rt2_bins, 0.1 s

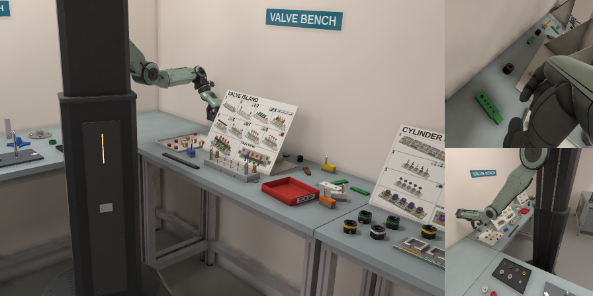R 278 -621 75, 0 0 -100, -91 -42 0, 17, tips 22 31 129, 23 82 130, 7 52 90, -13 49 80. Base. Camera -1758 214 666, 87 -37 -31, -38 -92 3

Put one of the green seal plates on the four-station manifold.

0 128 128 121 128 128 128 216 128 128 128 128 128 128 128 128 128 128 128 128 128 128 128
